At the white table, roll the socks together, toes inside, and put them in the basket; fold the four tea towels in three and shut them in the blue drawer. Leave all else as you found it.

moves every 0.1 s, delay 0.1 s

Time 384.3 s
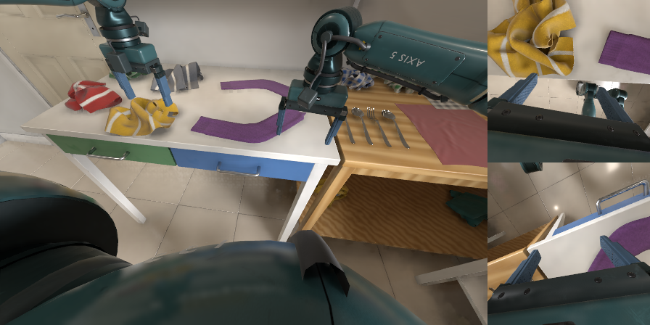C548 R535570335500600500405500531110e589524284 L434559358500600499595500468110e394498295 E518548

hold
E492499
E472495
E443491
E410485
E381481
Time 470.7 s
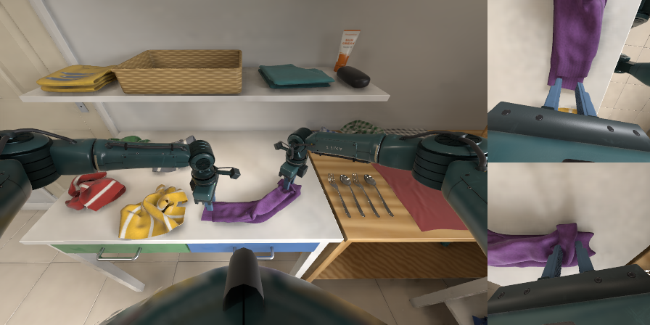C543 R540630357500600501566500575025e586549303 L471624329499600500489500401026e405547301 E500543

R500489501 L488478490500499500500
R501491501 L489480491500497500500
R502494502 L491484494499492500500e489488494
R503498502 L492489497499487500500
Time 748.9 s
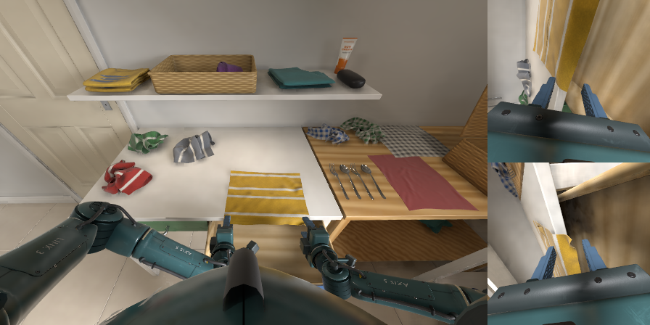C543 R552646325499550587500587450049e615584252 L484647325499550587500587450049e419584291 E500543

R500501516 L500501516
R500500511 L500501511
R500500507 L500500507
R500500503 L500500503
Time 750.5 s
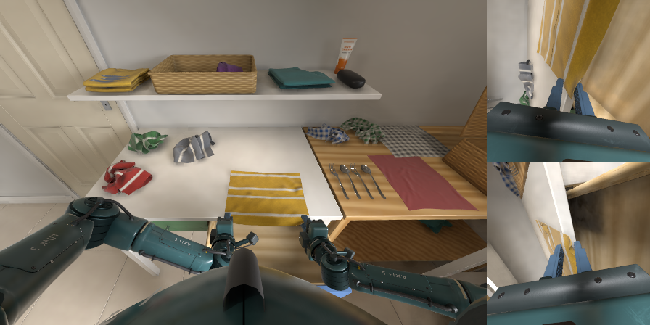C543 R551644328499550587500587450021e614584253 L484644329499550587501587450021e418582293 E500543

R500497504 L500499502
R500499503500500500486 L500500502500500500486
R500501501 L500502499
R500502498 L500503497
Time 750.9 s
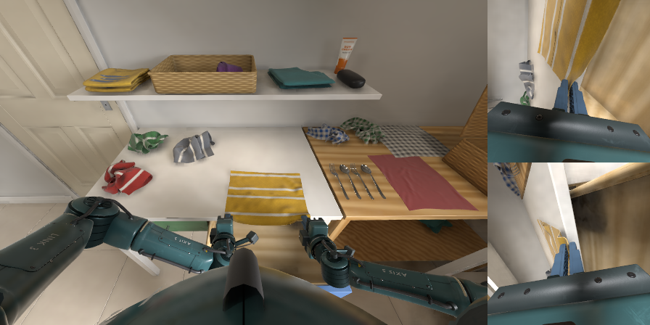C543 R551643329499550587500587450002e615584254 L484644329499550587501587450002e418582293 E500543

hold
hold
hold
R500499497499500500500 L500501496498500500500
R500498493497500500500 L500500492496500500500
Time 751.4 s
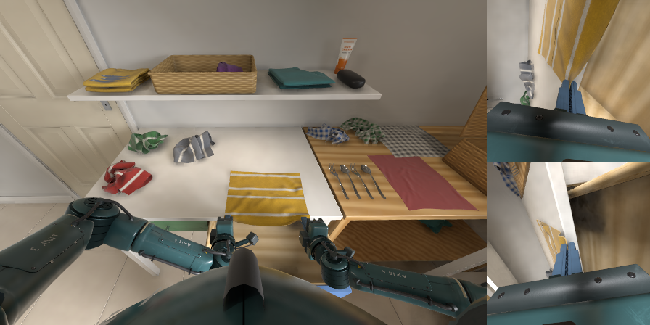C543 R551643328499550587500587450002e615584253 L484644329499549587501587451002e418582293 E500543

R501496487493500500500 L500498486493500501500e498495503
R500494483491500499500 L501496481490500501500
R501495479489501499500 L501495479488500500500
R500497477488501500500 L500496478488500500500
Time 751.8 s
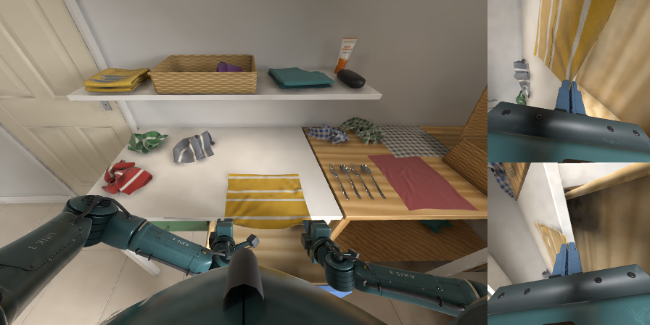C543 R552642323499557582501582443002e617581253 L485643323499557582500582443002e417581293 E500543

R500497477487500500500 L500497477488500500500
R500497477487500500500e507488502 L501498476487500500500
R501497477487500500500 L501497476487500500500
R500497478487500500500 L500497477487500500500
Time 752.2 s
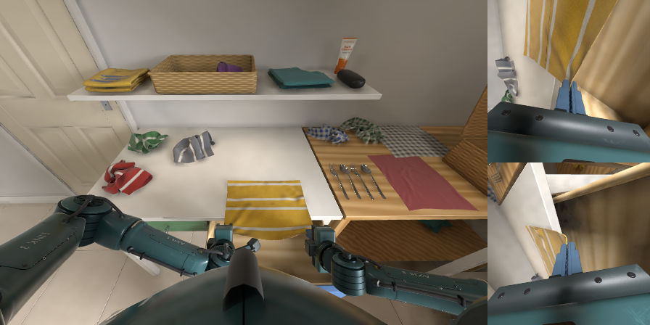C543 R552640314500571571501571429002e620577252 L485641314499571570500570429002e415580293 E500543

R500496477487500500500 L500496478487500500500
R500495477488500500500 L500495478487500500500
R501495478488500500500 L501494478488500500500e499497502
R501494479487501500500 L501495478488499500500
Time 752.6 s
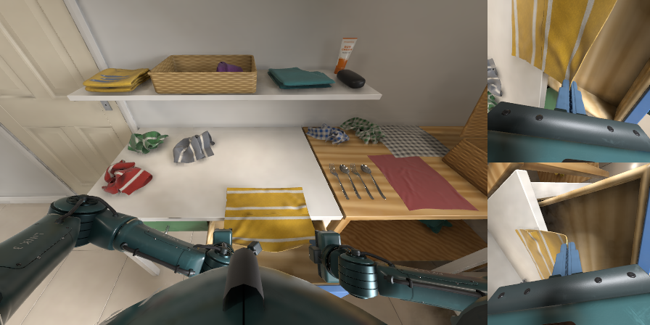C543 R552639304499582557501557418002e622573252 L485640304500583556500556417002e413580292 E500543

R500492483488501500500 L501493484488499500500
R500490490489500500500 L500491490489500500500
R500487500490500500500 L500487500491500500500
R500484508491500500500 L500484507492500500500
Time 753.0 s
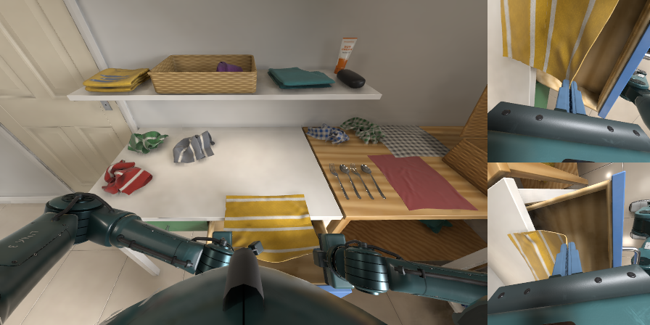C543 R552635297500591542500542409002e623570253 L485636297499591542500542409002e412578293 E500543

R500483513492500500500 L500483511492500500500
R500483514492500500500 L500484512492500499500
R500484514492500500500 L501485512492500499500
R500485515493500500500 L500486514492500500500
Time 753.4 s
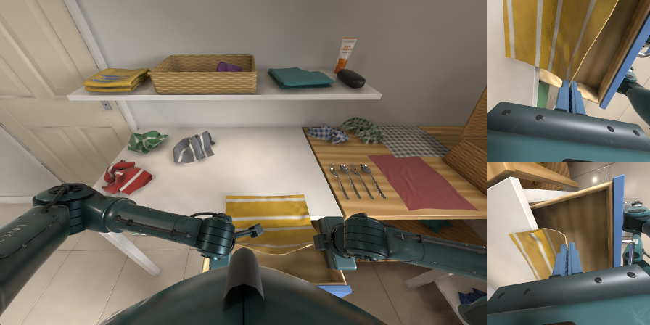C543 R552628301500595531501531405002e622568258 L485630301500595531500531405002e410573295 E500543

R500489517493500500500 L500489517493500500500
R500492519493500500500 L500492519494499500500
R500493521494500499500 L500493520494499500500
R500492521494501500500 L501493520494500500500
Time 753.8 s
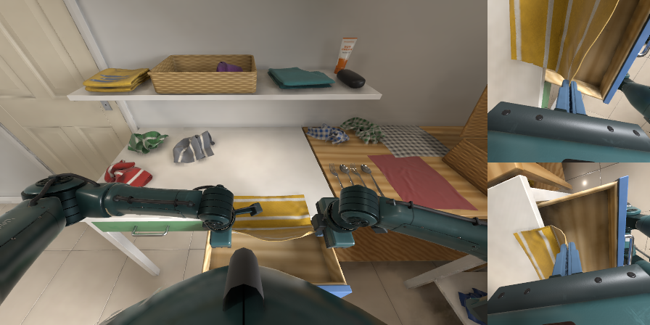C543 R552623308500598521501521402002e620567264 L485625308499598521501521402002e410569297 E500543

R500492521494500500500 L501493520494500499500
R500493521494500500500 L500493519494500499500
R500496521494500500500 L499495520494500500500
R500498520494500500500 L500498520494500500500e506492506
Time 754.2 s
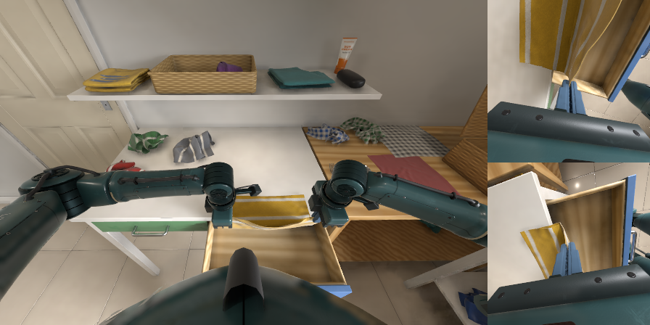C543 R552620317500599512501512401002e616567271 L485622316500599512501512401002e410566298 E500543

R500502521494500500500 L500501520493500500500
R500505521494500500500 L500504520493500500500
R500506521493500500500e487500516 L500506519494500500500
R500506521493500500500 L500506520494500500500
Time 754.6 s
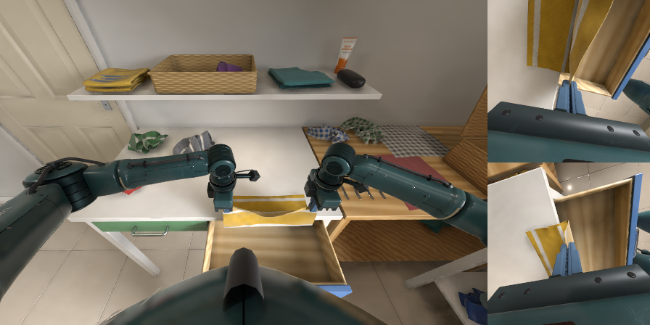C543 R552620326500600503501503400002e611568278 L485622324500600502501502400002e413564301 E500543

R500506520494500500500 L500505520493500500500
R500508520494500500500 L500506520493500500500
R501509520494501499500 L500508519494500500500
R501511518494501499500 L500510517495500500500
